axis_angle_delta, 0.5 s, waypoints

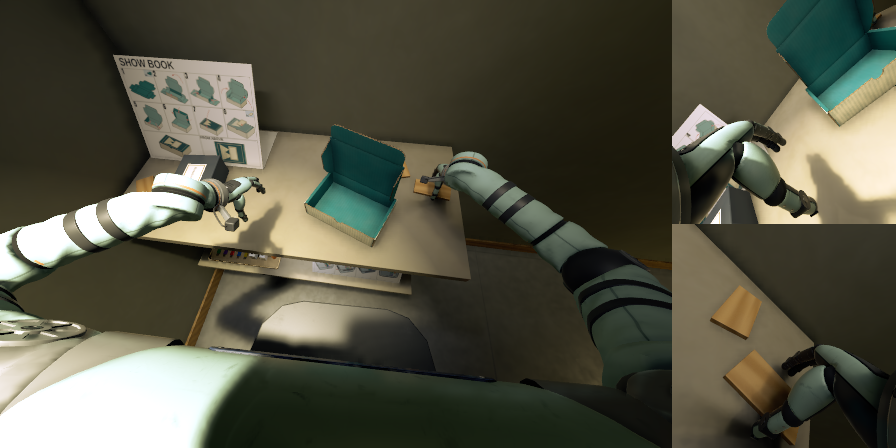R 584 -259 25, 0 0 -100, 98 -19 0, 73, tips 13 -3 105, 18 82 106, 3 82 105. L 404 252 126, 8 -2 -100, -96 26 -9, 73, tips 13 4 104, 18 -82 105, 3 -82 106. Base. Head 6 56. Camera 110 7 602, 47 5 -88, 10 -100 -1

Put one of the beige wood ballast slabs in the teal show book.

right position: -0.1 0.1 -1.5; rotation: 0.14 -0.98 -0.11 0.2; gripper: 7.2; thumb: 0.0 0.0 0.0; index: 0.0 0.1 0.0; middle: 0.0 0.0 0.0
left position: 0.0 0.0 0.0; gripper: 7.3; thumb: 0.0 0.0 0.0; index: 0.0 0.0 0.0; middle: 0.0 0.0 0.0
base: 0.0 0.0 0.0
